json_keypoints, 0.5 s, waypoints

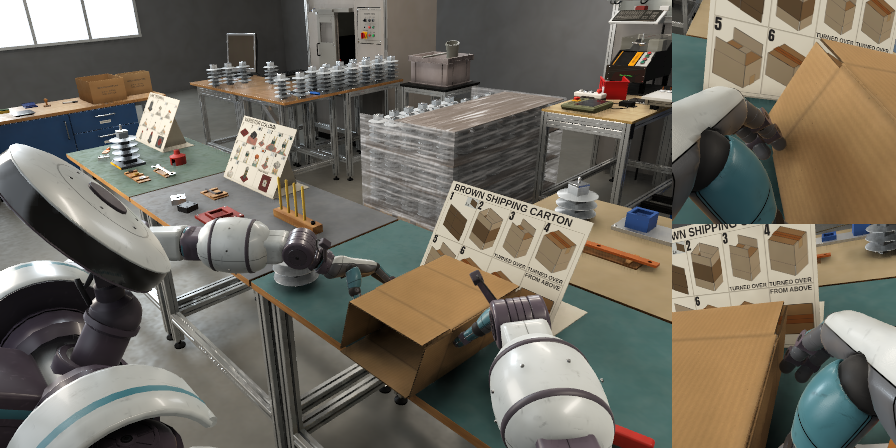R 819 -165 128, 2 67 -74, 99 -10 -6, 95, tips 22 0 153, 33 116 155, 9 116 154. L 820 135 54, 1 -72 -70, -100 -5 3, 96, tips 21 0 153, 30 -116 155, 6 -117 154. Base. Camera 26 -706 796, 57 72 -41, 77 -64 -5
{"right": {"points": [815.8, -245.8, 217.1, 761.3, -159.3, 131.9, 875.7, -171.2, 124.6], "thumb": [21.8, 0.2, 153.3], "index": [33.4, 115.7, 154.6], "middle": [9.1, 116.1, 154.4]}, "left": {"points": [818.7, 221.0, 137.3, 762.0, 132.2, 55.6, 877.7, 137.7, 51.7], "thumb": [21.0, -0.1, 153.2], "index": [30.1, -116.1, 154.9], "middle": [5.9, -116.7, 154.5]}, "base": [0.0, 0.0, 0.000]}

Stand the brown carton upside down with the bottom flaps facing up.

{"right": {"points": [812.4, -215.3, 223.9, 760.5, -129.5, 136.2, 875.7, -141.2, 133.0], "thumb": [21.8, 0.1, 153.4], "index": [33.5, 115.2, 154.9], "middle": [9.0, 115.4, 154.4]}, "left": {"points": [814.0, 234.4, 136.3, 761.3, 145.0, 52.7, 876.9, 151.2, 53.4], "thumb": [20.8, 0.1, 153.1], "middle": [5.9, -116.6, 154.5]}}
